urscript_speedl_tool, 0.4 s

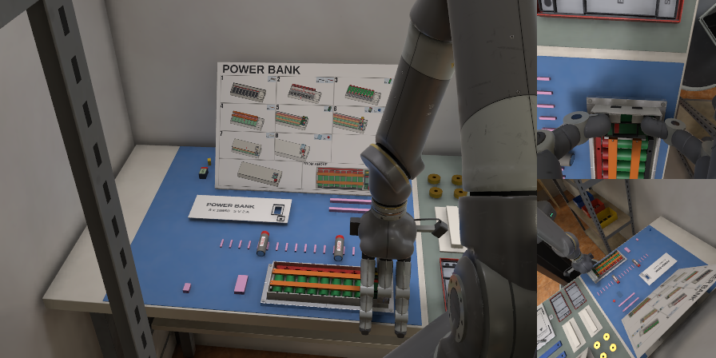R 173 831 836, 0 100 1, -15 1 -99, 34, tips 0 -30 158, 30 111 168, 0 27 160, -30 111 168. Base. Camera 860, -3 57 82, 100 5 0

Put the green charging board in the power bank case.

speedl(in_tool([-0.001, -0.004, -0.026, 0.00, 0.00, 0.00]), a=5)
rq_move(189)
set_thumb([0.000, -0.010, 0.002])
set_index([0.000, 0.006, -0.003])
set_middle([0.000, 0.014, 0.003])
set_ring([0.000, 0.006, -0.004])
set_base([0.000, 0.000, 0.000])
